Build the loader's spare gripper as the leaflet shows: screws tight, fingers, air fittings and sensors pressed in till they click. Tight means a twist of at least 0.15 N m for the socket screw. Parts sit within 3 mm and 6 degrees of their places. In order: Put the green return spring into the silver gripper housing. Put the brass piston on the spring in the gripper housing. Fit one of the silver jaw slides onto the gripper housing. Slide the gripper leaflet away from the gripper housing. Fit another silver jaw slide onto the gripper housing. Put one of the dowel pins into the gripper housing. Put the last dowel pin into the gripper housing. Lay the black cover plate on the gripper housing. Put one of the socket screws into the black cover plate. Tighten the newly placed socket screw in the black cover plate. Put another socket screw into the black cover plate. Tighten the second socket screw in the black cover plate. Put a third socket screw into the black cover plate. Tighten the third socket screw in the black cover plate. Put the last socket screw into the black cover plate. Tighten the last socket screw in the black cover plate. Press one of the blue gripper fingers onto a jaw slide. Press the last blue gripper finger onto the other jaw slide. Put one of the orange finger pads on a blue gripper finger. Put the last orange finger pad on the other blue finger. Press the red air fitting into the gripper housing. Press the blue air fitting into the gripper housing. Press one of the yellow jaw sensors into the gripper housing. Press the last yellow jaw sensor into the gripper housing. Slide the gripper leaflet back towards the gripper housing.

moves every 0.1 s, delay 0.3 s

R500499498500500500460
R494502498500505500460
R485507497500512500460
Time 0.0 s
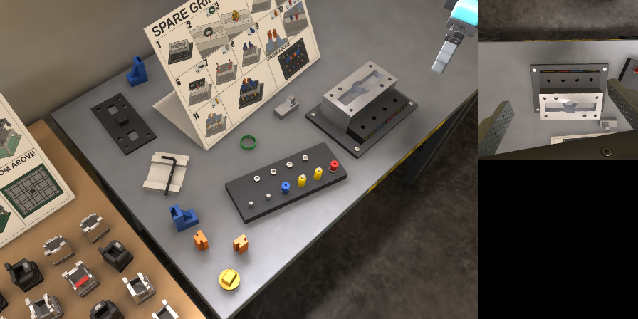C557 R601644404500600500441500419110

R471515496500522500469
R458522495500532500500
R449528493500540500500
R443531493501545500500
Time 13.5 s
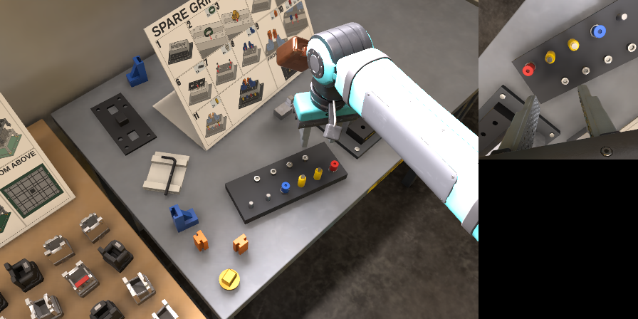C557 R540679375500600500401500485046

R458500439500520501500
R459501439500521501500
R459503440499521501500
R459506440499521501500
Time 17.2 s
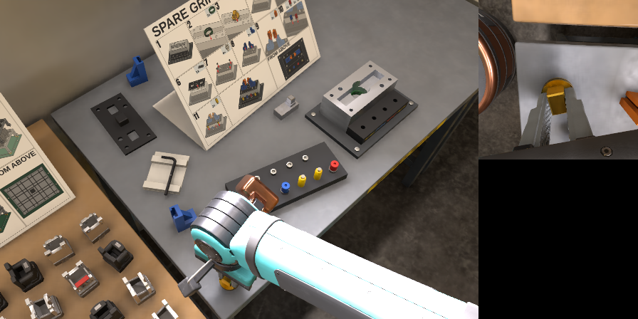C557 R497704315500600500416500554018

R500497499
R501488499
R502477500
R505465505500499500500
R509457512500496500500
R517456524500492500500
R526460535500488500500
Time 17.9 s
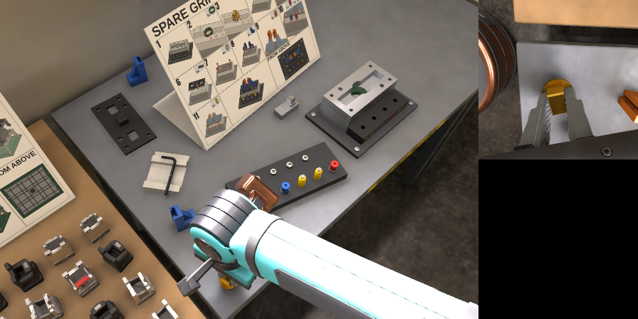C557 R497701315500600500416500554018

R533468545500484500500
R537475551501482500500
R539481554501481500500
R541485556501481500500
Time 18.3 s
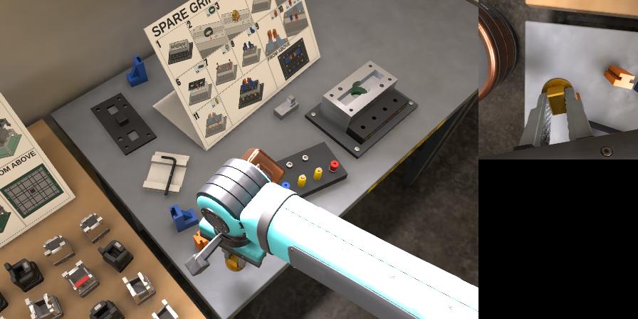C557 R503686323500600499411500546018

R542489556501481500500
R542492557501480500500
R542494557501480499500
R541496557501480499500
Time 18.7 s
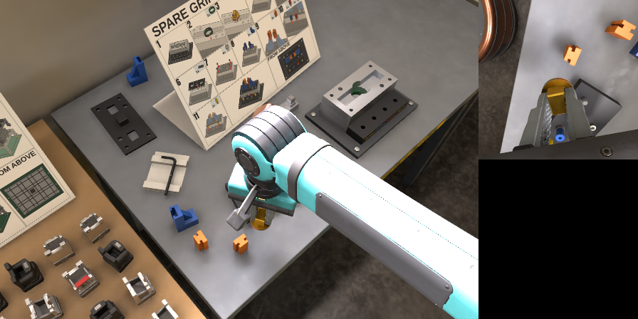C557 R514681338500600499404500529018

R541497557501480499500
R541498557500480500500
R541499557500480500500
R542499557500481500500
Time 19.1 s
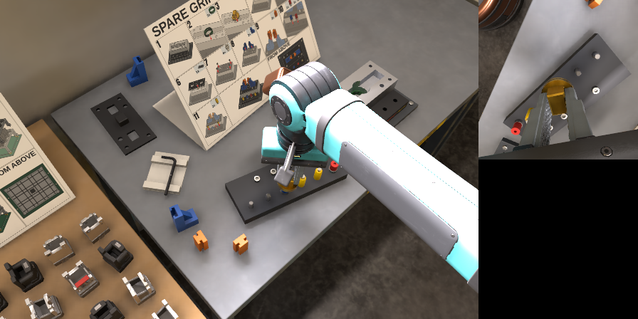C557 R529679360500600500400500504018

R541499556501481500500
R541500556501480500500
R541500556501480499500
R541500557501480499500
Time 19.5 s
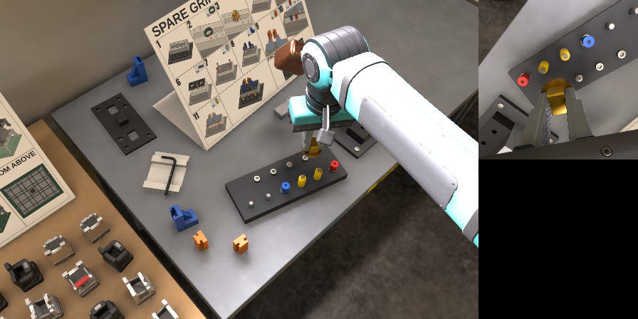C557 R540679376499600499401499484018

R541501556501480499500
R541501556501480500500
R540502554500481500500
R538503551500482500500
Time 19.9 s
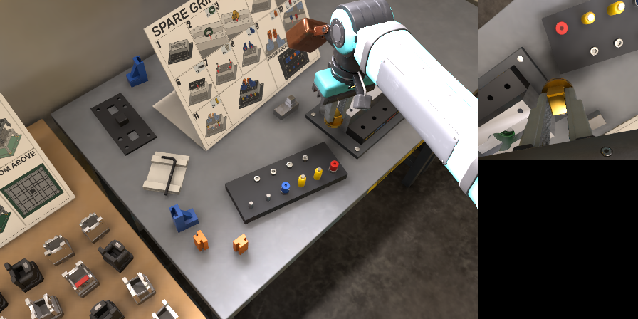C557 R555679397500600500409500459018

R532504543500485500500
R525505533501488500500
R515507520
R508508510
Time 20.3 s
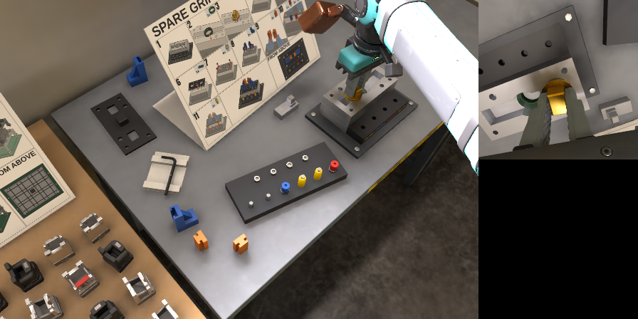C557 R568680415500600499420499441018

R503506503500499499500
hold
hold
R500498498
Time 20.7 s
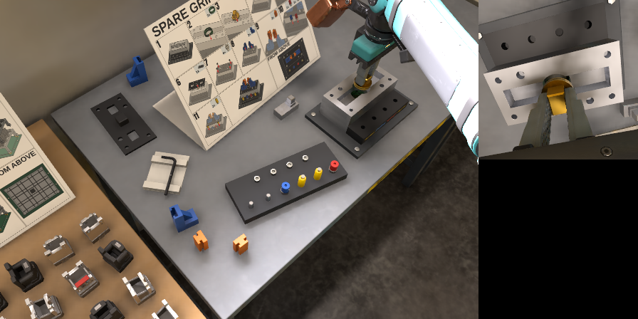C557 R573683423500600500425500434018

hold
hold
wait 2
R500498498
hold
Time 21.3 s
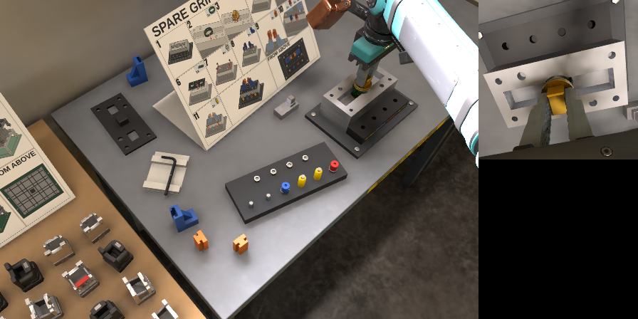C557 R573684423500600500425500434018

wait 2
R500499498500499500500
R500501498
R500503498
R500504499
R500505499
R500505499
R500505499
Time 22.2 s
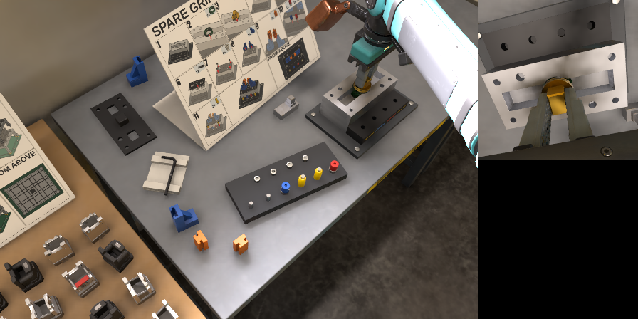C557 R573685422500600499425500433018

R500504498
R500504498
R500504499
R501504499
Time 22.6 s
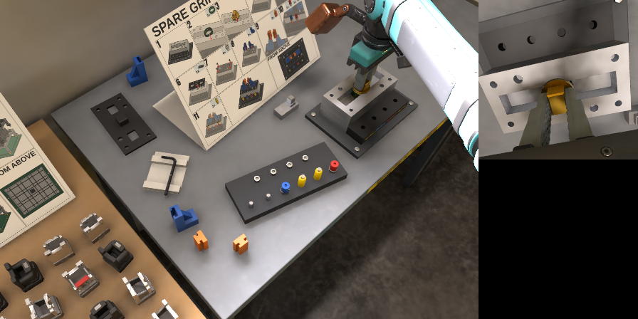C557 R573687422500600499425500433018

R501505499
R500505498
R500504498
R500504498
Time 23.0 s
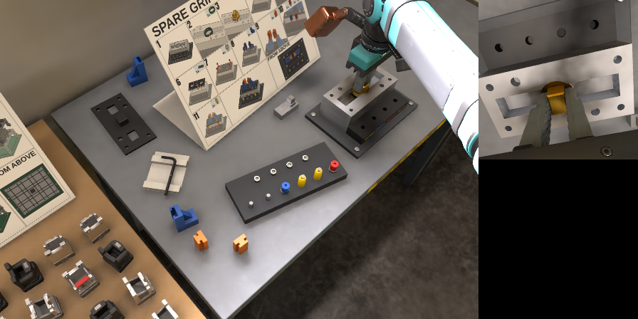C557 R573689422500600499425500433018

R501504499
R500506499
R500506498
hold
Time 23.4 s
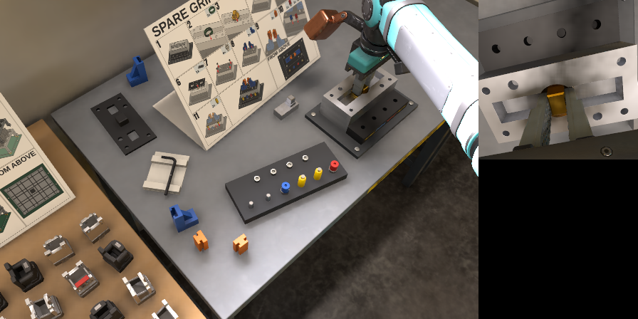C557 R573691422500600500425500433018

R500499498
hold
hold
R500499498500500500511
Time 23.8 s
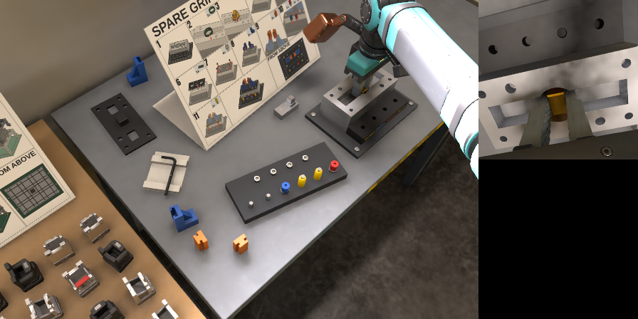C557 R573693422500600500425500433018

hold
hold
R501498499
R501492499
R501482499
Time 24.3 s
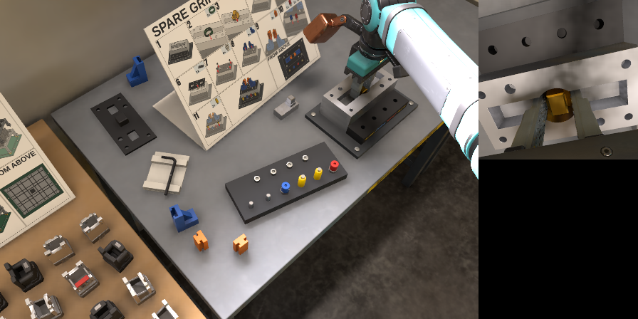C557 R573693422500600500425500433029

R500471499
R500464499
R498465499500502500500
R494471498500507500500
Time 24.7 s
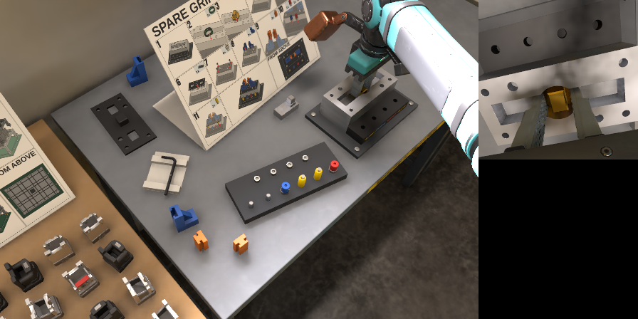C557 R573690422500600500425500433029

R485479498500516500500
R475486498500528500500
R466490498500538500500
R461494498500544500500
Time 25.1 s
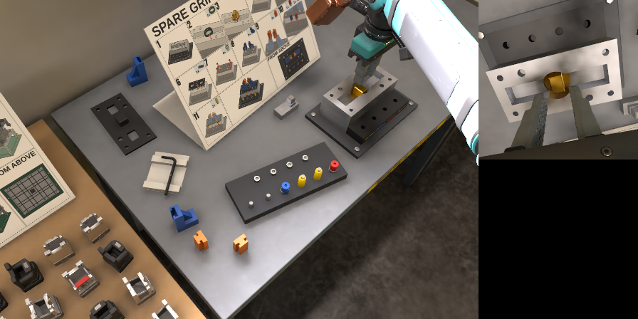C557 R571680422500600500421500438029

R459496497501547500500
R457497497501548500500
R457498497501549500500
R457501497500549500500
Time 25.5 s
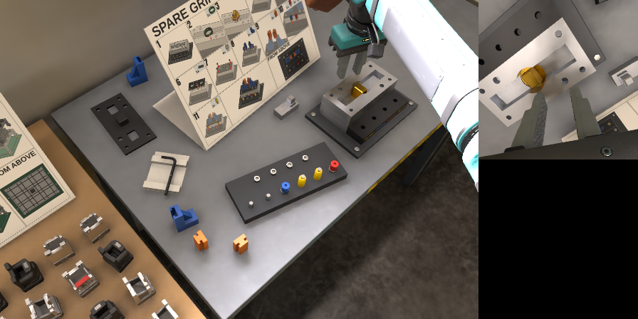C557 R560677422500600499402500480029

R458505497500548500500
R459510497500547500500
R463517497500542500500
R469525498500536501500
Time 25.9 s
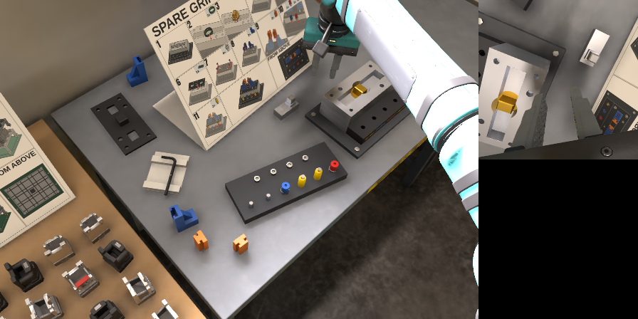C557 R547678422500600500404500528029

R478528498500525501500
R487526498501515500500
R495519498
R498510498
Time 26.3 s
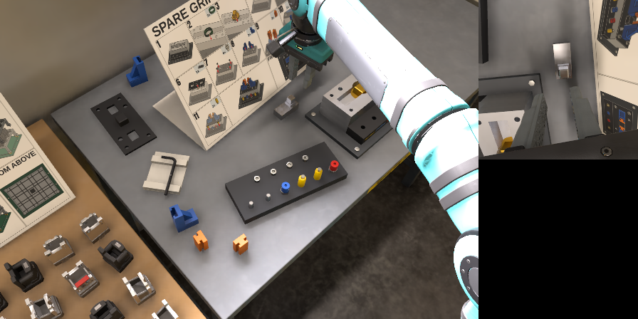C557 R535684421500600500427500569029

hold
R500500499
hold
hold
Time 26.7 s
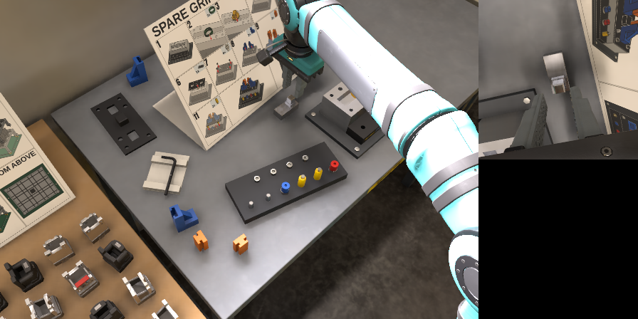C557 R533690421500600500434500575029

hold
R500504499500501500500
R500511499
R500517499
R501520499500501500500
R501517499
